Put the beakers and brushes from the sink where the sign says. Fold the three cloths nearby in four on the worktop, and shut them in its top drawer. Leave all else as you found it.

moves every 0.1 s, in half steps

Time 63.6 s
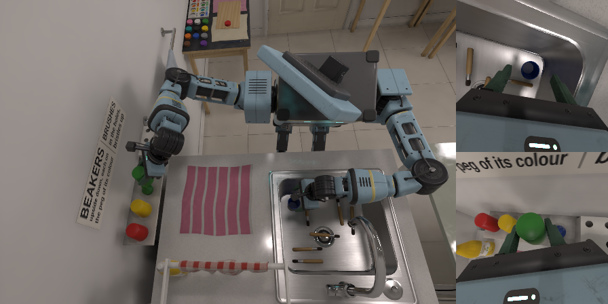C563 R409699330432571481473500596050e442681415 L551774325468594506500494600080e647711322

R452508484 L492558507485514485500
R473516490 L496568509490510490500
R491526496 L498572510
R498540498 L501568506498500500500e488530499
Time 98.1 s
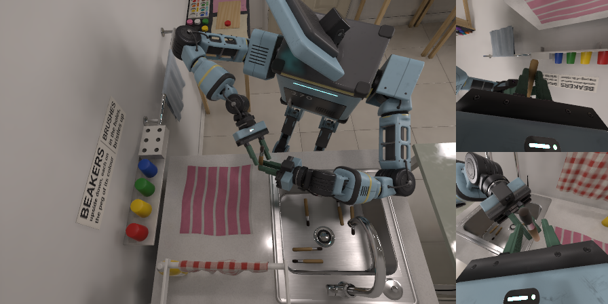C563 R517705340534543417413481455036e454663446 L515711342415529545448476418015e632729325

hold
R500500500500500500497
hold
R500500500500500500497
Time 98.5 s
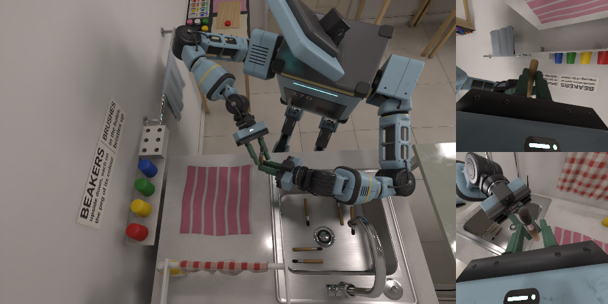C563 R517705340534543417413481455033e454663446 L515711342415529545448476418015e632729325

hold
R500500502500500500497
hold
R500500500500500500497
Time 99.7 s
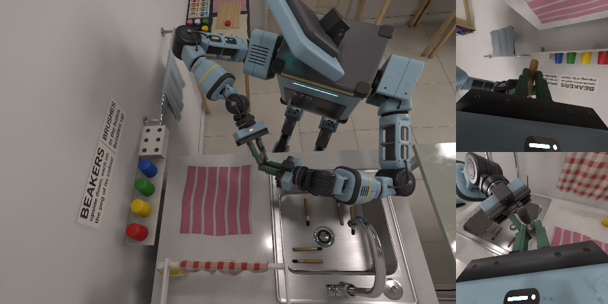C563 R516705340534543417413481455016e454663446 L516711342415529545448476418015e632729325

hold
hold
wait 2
L500498500500500500523
hold
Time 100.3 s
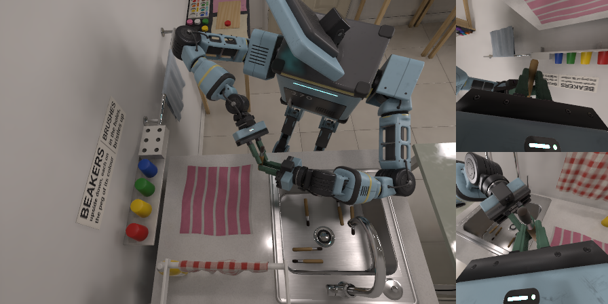C563 R516705340534543417413481455015e454663446 L515711342415529545448476418022e632729325

hold
hold
hold
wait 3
R493492513500502500500 L516496491
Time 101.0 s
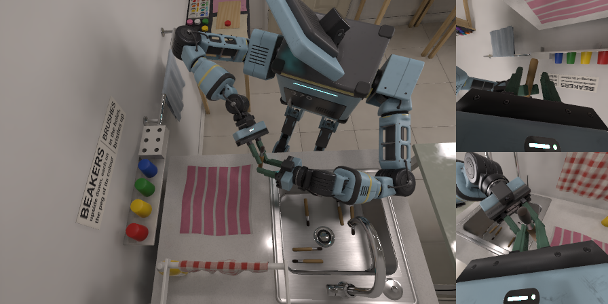C563 R516705340534543417413481455015e454663446 L515711342415529545448476418038e632729325

R482486525500506500500 L532494482498500500500
R465484531500514498500 L543502479490502500500
R453486531501522496500 L547518479479506502500
R442488524501528496500 L543530480473506502500
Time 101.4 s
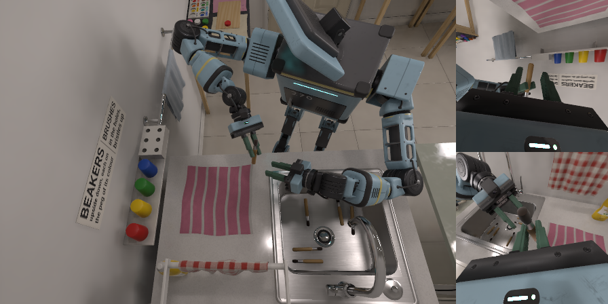C563 R511702345528543414410482461015e452664455 L523711338416531544447471420038e639729325

R439492520501530496500 L538540484469508502500
R437494519501532494500e491522535 L538542486467508501500
R437492519501534494500e491520531 L538542486467508501500
R437492519503534497500e494514527 L536544485467508501500
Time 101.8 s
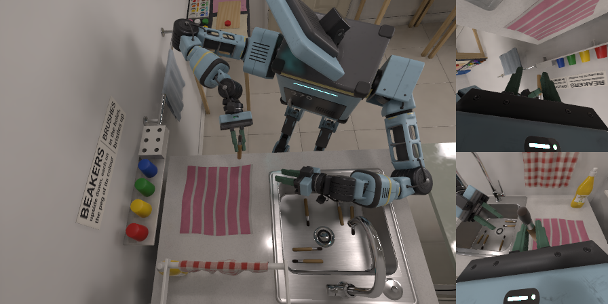C563 R496700350507543410402487486015e450668463 L532721334418541539444451433038e647730326

R437492519503532497500 L536544483467508501500
R437494519501532494500 L536542485467508501500
R436492521501534496500 L533540487467510501500
R436492521501534496500 L529540490469514500500
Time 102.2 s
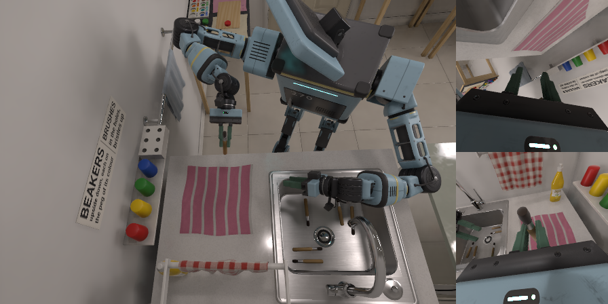C563 R482699355486545412401490510015e450670469 L540730331420549533441436452038e655731327

R438492522501532496500 L524540491472516498500
R436494523501534494500 L522538490472518498500
R438492524503534495500 L520538492472518498500
R438492524503534497500 L520538492471518500500
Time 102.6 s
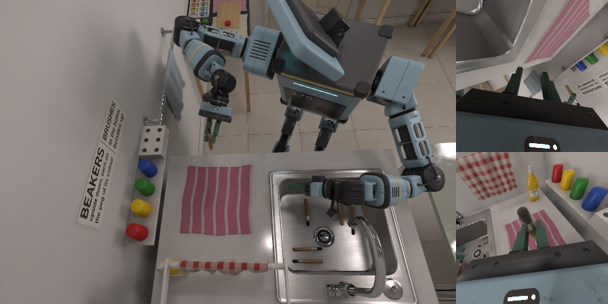C563 R470697359469546417405494531015e450670472 L544737329424556532436429471038e658732328

R438492522501532496500 L522538492471518500500
R436494521501532496500 L522538492470516498500
R434496521501534494500e498504500 L522536490470516498500
R431498516501534494500 L522536490472518498500
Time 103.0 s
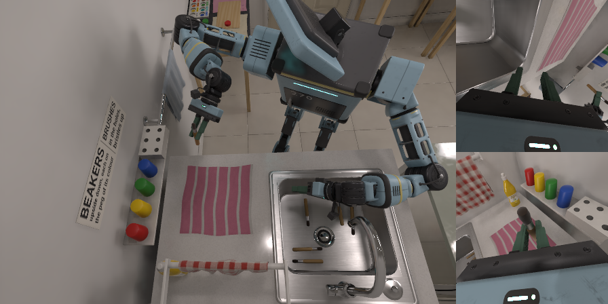C563 R454696364450549429417497556015e450671473 L550747327429564527433426499038e661732330

R426500511501534496500 L522538490472518498500
R425500507503532497500 L520538492472518498500
R425500507503532497500 L520538492470518498500
R427502509501534496500 L521538490470518498500
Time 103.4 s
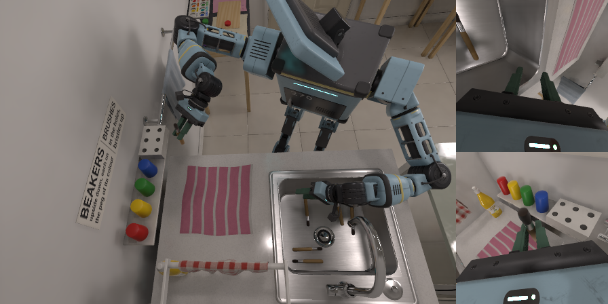C563 R440696366438552441431498572015e450669470 L554754326432570523433429521038e665733331

R427502509501534496500 L519536488472518498500e516494503
R427500509501532494500 L516536483474520497500
R427502509501532494500 L511538478477522495500
R429502507501532496500 L507540477479524493500
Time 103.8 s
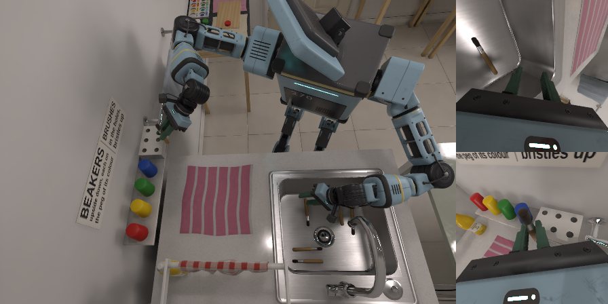C563 R424697368427555459451500587015e451667465 L557762323437576517437437545038e666732331

R429502505501530496500e501496465 L505540475479526493500
R436504501501522496500e498502469 L504538472479526493500
R442506494500514498500 L503540474479526492500
R447508489 L504538472477524491500
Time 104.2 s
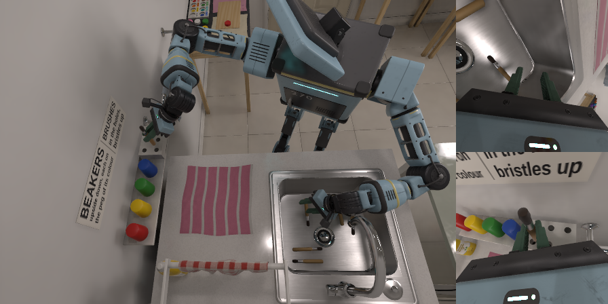C563 R408698368423558475469501595015e451666459 L558771316445582516446451568038e662733330

R452514488 L504542472477524491500
R462508488 L504538472479526493500
R471504490 L504538472479526493500
R487502495 L504538472479524493500
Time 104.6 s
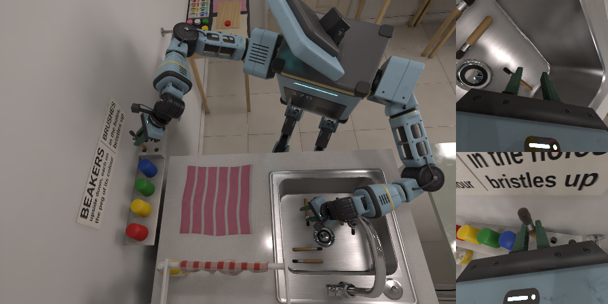C563 R399700366422558475470500595015e450667456 L559780310453587512458466584038e658734330

L504538472479524492500
R500500502 L504538472477526491500
L502538470479526493500
R500500500 L498538461481524494500
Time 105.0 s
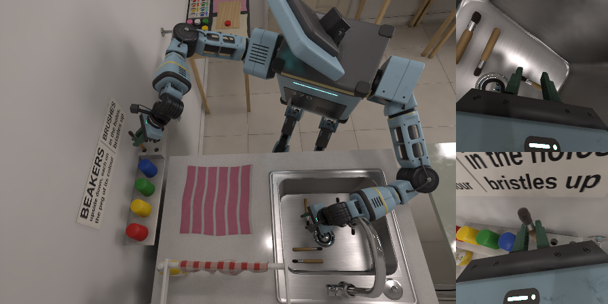C563 R399700366422558475470500595015e450667456 L560788304459591506474482595038e654735329

L492534449483522492500
L483530435485520493500
L477528424488520491500
L474528421490518492500
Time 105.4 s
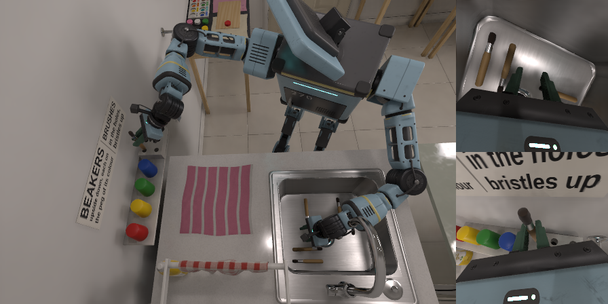C563 R399700366422558475470500595015e450667456 L557795290465594502489494599038e643735328

L475530427491516494500
L485536448493512496500
L492536470495506497500
L496532489
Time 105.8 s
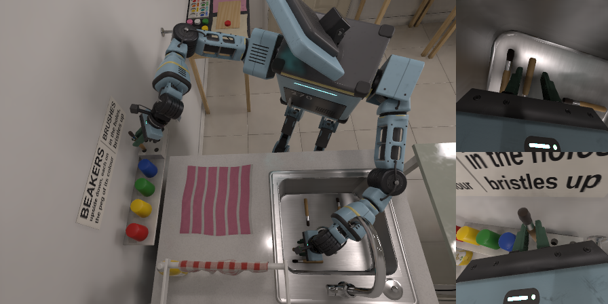C563 R399700366422558475470500595015e450667456 L553803278469595500498499600038e627735328

L498522498
L500514500
L500508498
hold
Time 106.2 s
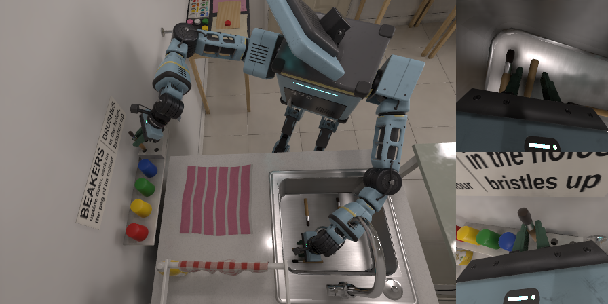C563 R399700366422558475470500595015e450667456 L553806278469595500498500600038e625736329

hold
hold
R500502500
R500506498
R500508498
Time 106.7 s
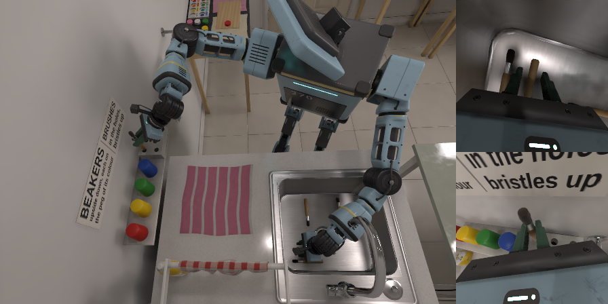C563 R399701366422558475470500595015e450667456 L553806278469595499498500600038e625736329

R500510498
R500512500
R500514500
R500516500
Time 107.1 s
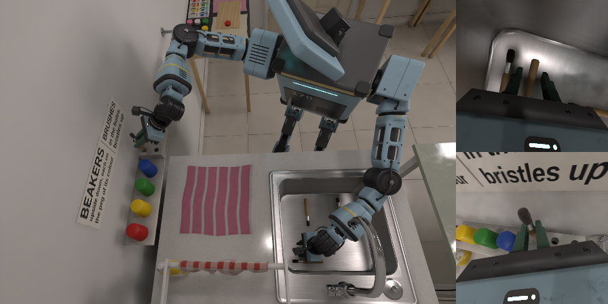C563 R399703365422558475470500595015e450668455 L553806278469595499498500600038e625736329

R500516500
R500520500
R500522500
R500524500
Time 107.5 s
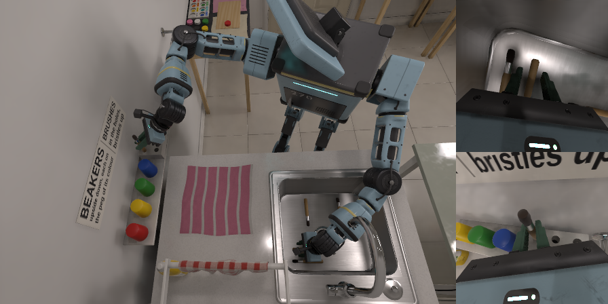C563 R399707365422558475470500595015e450669455 L553806278469595499498500600038e625736329

R500524500
R500520500
R502514500
R502506498
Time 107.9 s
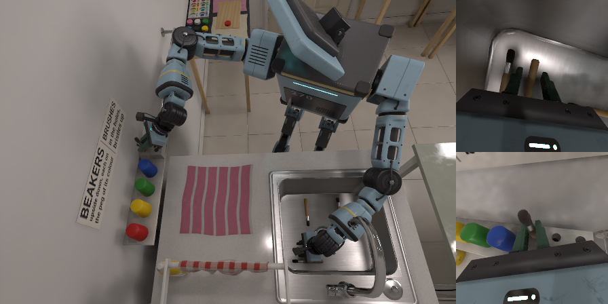C563 R399711366422557475470500595015e449671455 L553806278469595499498500600038e625736329

hold
hold
hold
R502500500500500500512 L500500500500500500497
hold
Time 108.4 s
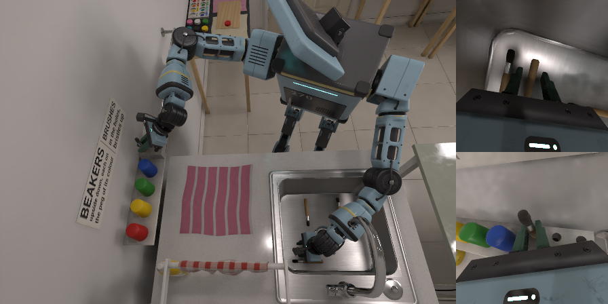C563 R399712365422557475470500595018e449671455 L553806278469595499498500600037e625736329

L500500500500500500497
L500500500500500500497
L500500500500500500497
L500500500500500500497
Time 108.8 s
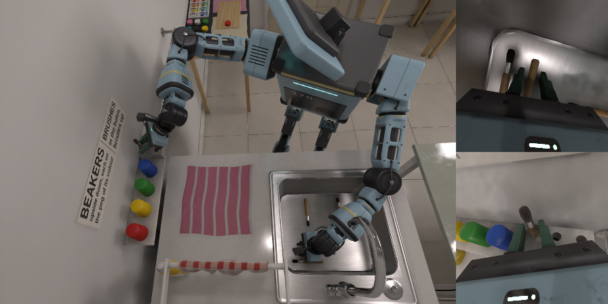C563 R399712365422557475470500595027e449671455 L553806278469595499498500600031e625736329

L500500500500500500497
L500500500500500500497
L500500500500500500497
L500500500500500500497
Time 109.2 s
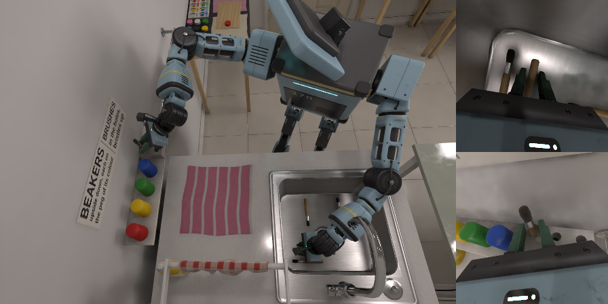C563 R399712365422557475470500595027e449671455 L553806278469595499498500600025e625736329

L500500500500500500497
L500500500500500500497
L500500500500500500497
L500500500500500500497
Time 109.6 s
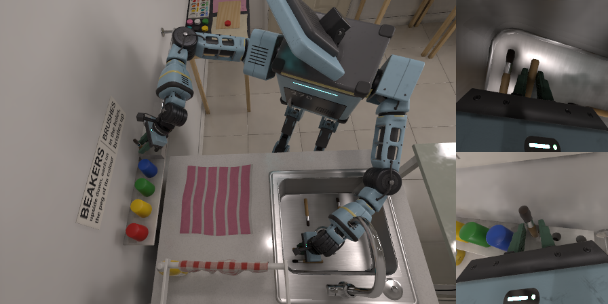C563 R399712365422557475470500595027e449671455 L553806278469595499498500600019e625736329

L500500500500500500497
L500500500500500500497
L500500500500500500497
L500500500500500500497
L500500500500500500497
L500500500500500500497
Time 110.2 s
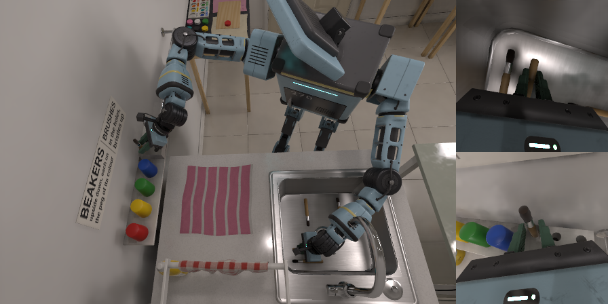C563 R399712365422557475470500595027e449671455 L553806278469595499498500600015e625736329

L500500500500500500497
hold
L500500500500500500497
R506496501 L500492502
R517492506 L501478506
R530486511 L506464520502496502500e544488487
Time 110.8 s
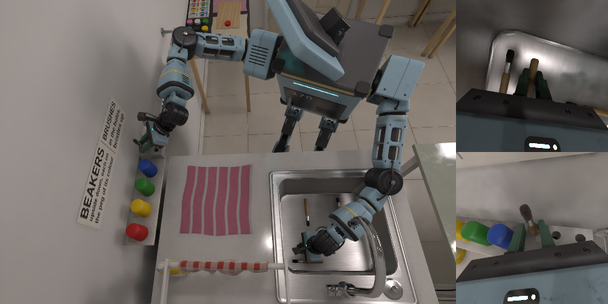C563 R401711366422557475470500595027e449670456 L553804278469595499498500600015e627735329

R544480515 L516458542505490505500
R556476514500498500503 L521460564509484506500
R561478509500490502500 L525464575511482506500
R565484503500482502503 L523468576511482506500
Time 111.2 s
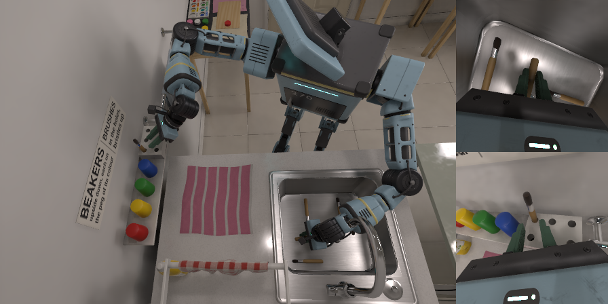C563 R412706368422557472467500594030e450669460 L557795291465594501488495599015e643735328

R570486496499474504500 L522470572513480507500
R573488493499468504503 L514466560517480508500
R575490491499466504500e498512530 L507464546519478508500
R575488493499468504503e497514526 L499464535521476508500e522492501
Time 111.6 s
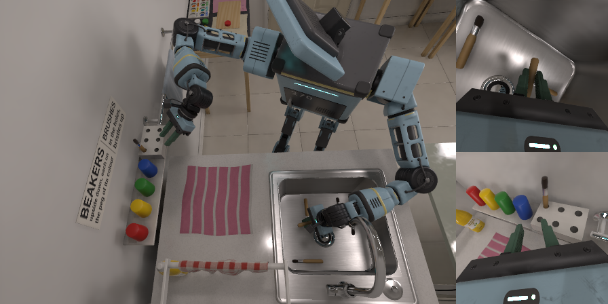C563 R428703367429554455447500585036e449670467 L560788304460591505473483595015e654735329

R575490491499466506500 L496464530523476507500
R575488491499466506503 L497462526521476507500
R577490494499468504500 L496464528521476507500
R577488492499466504503 L496462528521474508500
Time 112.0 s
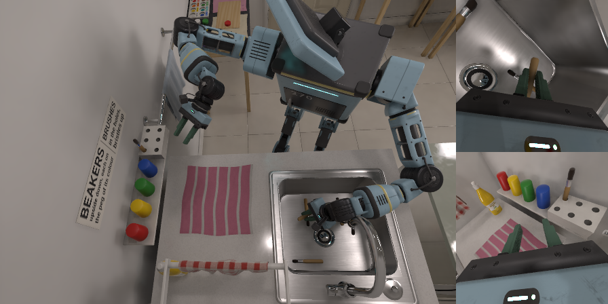C563 R444700366440551439428498569042e449671471 L559780310453588511458467585015e658734330

R577488492499466504500 L496462528521474508500
R573492491499466504500 L496462528521476507500
R570496490499468506500 L496462528521476507500
R564498487499468506500 L495462525521476508500
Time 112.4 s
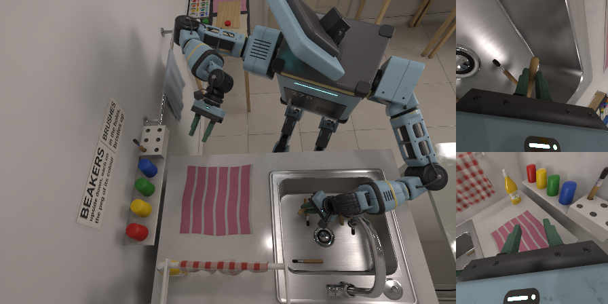C563 R460698364455548425413495549045e450671473 L559772316446583515446452569015e662734331

R561500482499466504500 L495462525521476508500
R557504481499466504500 L495460525521476507500
R557506481497466503500 L497462526521476507500
R557504481497466503500e497508495 L493462523523476507500
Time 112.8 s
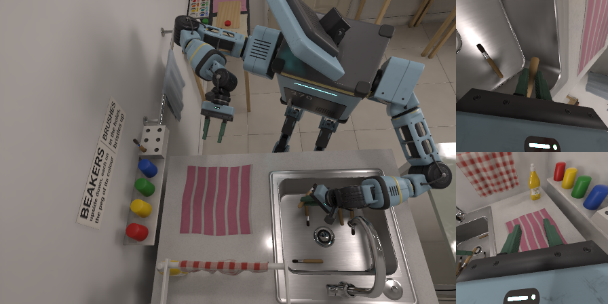C563 R473699360473546415404492526045e450671473 L558764322438577517438440550015e666733332

R557502483499466504500e498508491 L490464520523478505500
R557502483499466504500 L486464516526480503500e497492495
R559504484499466506500 L481464512528482502500
R559504484499468506500 L479464510528484502500
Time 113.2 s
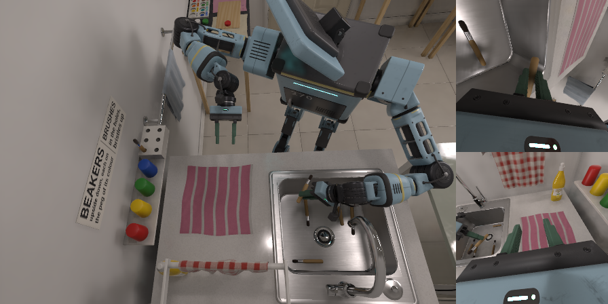C563 R486699357494544411401489501045e449671471 L555756325433572521433430527015e665732331

R559504484499468504500 L480464508528484502500
R558504486497466503500 L480462508528482502500
R556504485497466503500 L480464508528482502500
R556504485499466504500 L478466510528484502500
